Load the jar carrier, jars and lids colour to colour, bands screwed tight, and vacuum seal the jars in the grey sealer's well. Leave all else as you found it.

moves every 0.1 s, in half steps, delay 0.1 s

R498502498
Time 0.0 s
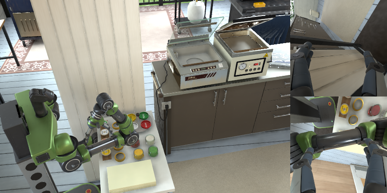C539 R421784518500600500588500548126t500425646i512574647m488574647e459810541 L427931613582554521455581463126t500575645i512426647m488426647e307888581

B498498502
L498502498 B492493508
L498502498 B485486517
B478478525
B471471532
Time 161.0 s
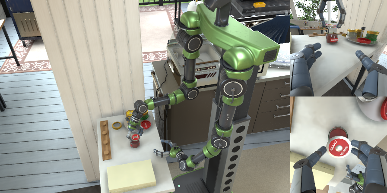C539 R467843568501600501572499570061t500460646i512539647m488539647e560783612 L507858559412501547547502588088t500553645i512448647m488448647e590783507

hold
hold
R502502502
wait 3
R498510502
R494520506
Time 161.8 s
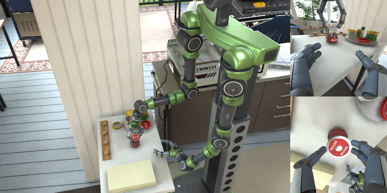C539 R468843569501600501572499570061t500460646i512539647m488539647e560783612 L507858559412501547547502588088t500553645i512448647m488448647e590783507

R491534511
R487542511
R490540509
R496532504
hold
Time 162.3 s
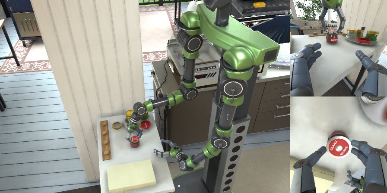C539 R465849570501600501571499570061t500460646i512539647m488539647e558783611 L507858559412501547547502588088t500553645i512448647m488448647e590783507

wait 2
R502502500
Rt500501500i500499500m500499500
Rt500499500i500501500m500501500
R502500500t500497500i500503500m500503500
R502486500t500496500i500504500m500504500
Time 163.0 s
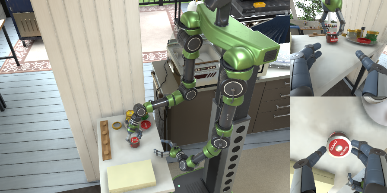C539 R465852571501600501572499570062t500460646i512539647m488539647e558783611 L507858559412501547547502588088t500553645i512448647m488448647e590783507

R500470504t500495500i500505500m500505500
R487450521500496500500t500493500i500507500m500507500
R470440542500492500500
R450454569500488500500
R437478588500486500500
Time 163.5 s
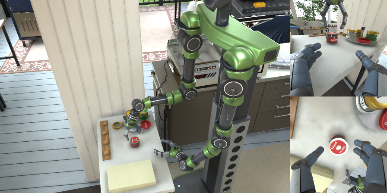C539 R462842575501600501569499572077t500452646i512547647m488547647e557783611 L507858559412501547547502588088t500553645i512448647m488448647e590783507

R430496600500484500500
R426502603500482500500
R426502603500482500500
R426502603500482500500
R428502602500482502500
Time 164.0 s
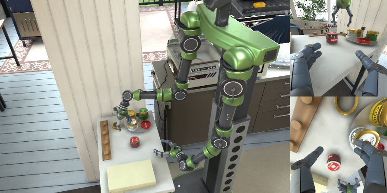C539 R445841597501600500559499580079t500452646i512547647m488547647e544783610 L507858559412501547547502588088t500553645i512448647m488448647e590783507

R430506600500484502500
R437526588500486502500
R450544571500488500500
R471552544
R487544519
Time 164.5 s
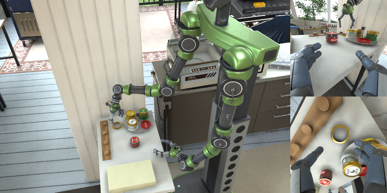C539 R431846617501600499550500587079t500452646i512547647m488547647e525778616 L507858559412501547547502588088t500553645i512448647m488448647e590783507

R498530504
R502516498
hold
hold
hold
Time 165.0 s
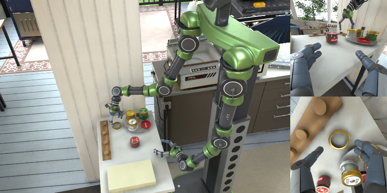C539 R430852618500600500549500587079t500452646i512547647m488547647e521776617 L507858559412501547547502588088t500553645i512448647m488448647e590783507

R502512500
R500524502
R500542502500500502500
R500552502
R502548502
R502536500
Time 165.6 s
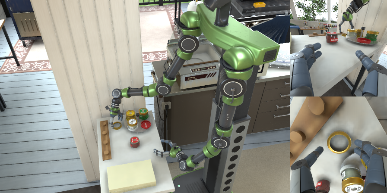C539 R430858618500600500549500587079t500452646i512547647m488547647e519775618 L507858559412501547547502588088t500553645i512448647m488448647e590783507

R502520500
hold
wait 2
Rt500503500i500496500m500496500
Rt500504500i500495500m500495500
Rt500504500i500495500
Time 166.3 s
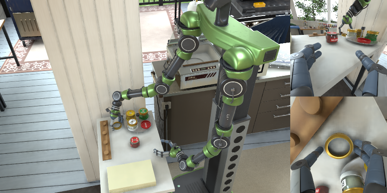C539 R430862619500600500549500587078t500452646i512547647m488547647e517775618 L507858559412501547547502588088t500553645i512448647m488448647e590783507

Rt500504500i500495500m500495500
Rt500504500i500495500m500495500
Rt500505500i500495500m500495500
Rt500499500i500499500m500495500
Rt500505500i500496500
Rt500517497i500487498m500488498
Rt500530493i500478496m500480496
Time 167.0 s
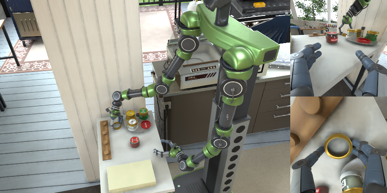C539 R430862619500600500549500587067t500456646i512541647m488539647e517775618 L507858559412501547547502588088t500553645i512448647m488448647e590783507

R502498498t500532491i500475495m500476495
R502484498t500532491i500473494m500474494
R504464496500498500500
R511436485500490500500t500531492
R524416471500478500500
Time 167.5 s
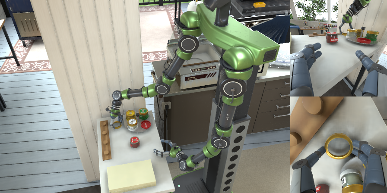C539 R430860618500600500549500587063t500460645i512540646m488539647e518775618 L507858559412501547547502588088t500553645i512448647m488448647e590783507

R545420443500458500500
R563438420500440500500
R574458403500428498500
R578468397500424498500
R580472395500422498500
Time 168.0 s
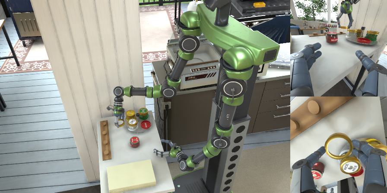C539 R439844606499600500518500598063t500460645i512540646m488539647e528779613 L507858559412501547547502588088t500553645i512448647m488448647e590783507

R580474393500422498500
R580474393500422498500
R580478395500422498500
R576492401498422498500
R567510414498428498500
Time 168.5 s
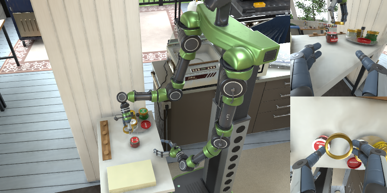C539 R457838582500600501459499591063t500460645i512540646m488539647e536781608 L507858559412501547547502588088t500553645i512448647m488448647e590783507

R545528441498446498500
R524536471500468498500
R508530492
R502518500
R502508502498498500500
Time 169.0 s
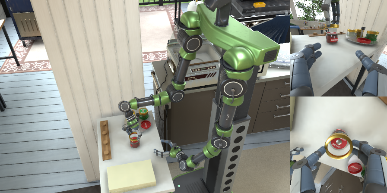C539 R466842571500600501429500570063t500460645i512540646m488539647e536781605 L507858559412501547547502588088t500553645i512448647m488448647e590783507

hold
hold
hold
R502510500500490500500
R502520500500480500500
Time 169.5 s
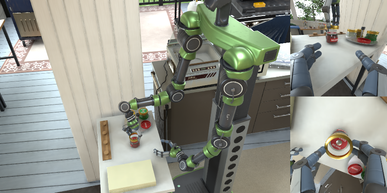C539 R466843571500600500428500569063t500460645i512540646m488539647e536781605 L507858559412501547547502588088t500553645i512448647m488448647e590783507

R502530500500472500500
R502536502500468500500
R502538502500476502500
R502532502500492502500
R502522500500524500500
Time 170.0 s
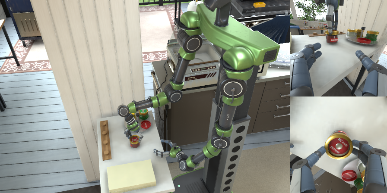C539 R466850571500600500416500554063t500460645i512540646m488539647e533780604 L507858559412501547547502588088t500553645i512448647m488448647e590783507

R502512500500554500500
R502510500500584500500
R502510502500604500500
R502510502500616500500
R502510502498620500500
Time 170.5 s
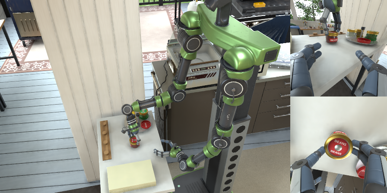C539 R465851571499600501454499589062t500459645i512540646m488538646e539782606 L507858559412501547547502588088t500553645i512448647m488448647e590783507

R502510502498622500500
R502510502498622500500
R502510502498622500500
R502510502498618502500
R502510502498606502500
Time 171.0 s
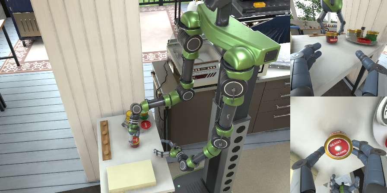C539 R465852571501600501543499590062t500459645i512539646m488538646e553783609 L507858559412501547547502588088t500553645i512448647m488448647e590783507

R502508502498588502500
R502508500498556502500
hold
hold
hold
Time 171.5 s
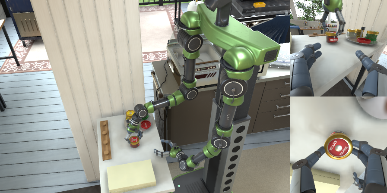C539 R465852571500600501581499559062t500459645i512539646m488538646e558783611 L507858559412501547547502588088t500553645i512448647m488448647e590783507

hold
R504506502t500517498i500487499m500487499
R504504502t500501500i500500501m500500501
R504502502t500499500i500501500m500501500
R504502502498498500500t500498500i500503500m500503500
R502502500498474500500t500497500i500503500m500503500
R504502500500446500500t500494500i500507500m500508500
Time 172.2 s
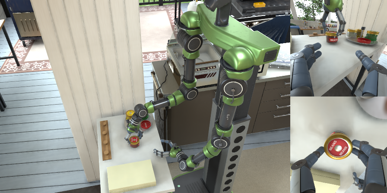C539 R465852571500600501580499560068t500456645i512542646m488540647e559783611 L507858559412501547547502588088t500553645i512448647m488448647e590783507

R502500500500416500500t500494500i500505500
R502500500500398500500t500497501m500505500
R502500500498386502500
R500500498498382502500
R502500498498380502500
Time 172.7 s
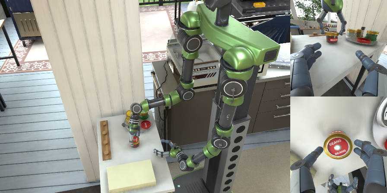C539 R466852571500600501523499597079t500451646i512547646m488547647e553783610 L507858559412501547547502588088t500553645i512448647m488448647e590783507

R502500500500380500500
R502500500500380500500
R502500500500384500500
R502500500500396498500
R504502500500414498500
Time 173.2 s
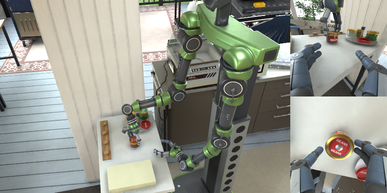C539 R466852571498600499436499577079t500451646i512547646m488547647e539782606 L507858559412501547547502588088t500553645i512448647m488448647e590783507

R504502500500446498500
hold
R502500500
R502500500502498500500
hold
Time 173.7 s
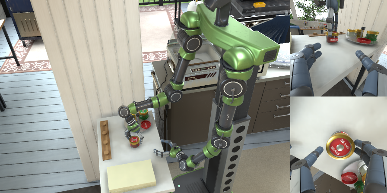C539 R466852571499600499416500554079t500451646i512547646m488547647e533780604 L507858559412501547547502588088t500553645i512448647m488448647e590783507

hold
R498500502
R496498504
R496498504
hold
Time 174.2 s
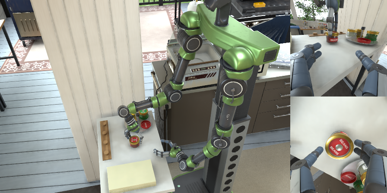C539 R465851571500600499415500553079t500451646i512547646m488547647e532780604 L507858559412501547547502588088t500553645i512448647m488448647e590783507

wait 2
Rt500504500i500494500m500495500
hold
Rt500504500
Rt500504500i500495500m500495500
Rt500504500i500495500m500495500
Rt500504500i500500501m500495500
Rt500499500i500501500m500499500
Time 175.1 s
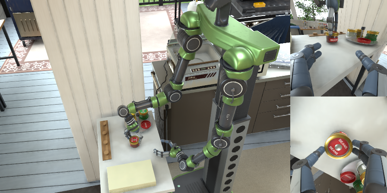C539 R465851571499600499415500553068t500456646i512542647m488540647e532780604 L507858559412501547547502588088t500553645i512448647m488448647e590783507

Rt500511498i500491499m500492499
Rt500523495i500481497m500483497
Rt500533491i500474495m500475495
R502504500t500530492
R502508500t500531492i500472494m500473494
R502510500500514500500
R500512500500540500500
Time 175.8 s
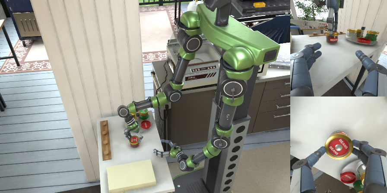C539 R465851571499600499415500553063t500460645i512540646m488539646e532780604 L507858559412501547547502588088t500553645i512448647m488448647e590783507

R500512500498570500500
R500512500498596500500
R500512500498612500500
R502512502498618500500
R502512502498620500500
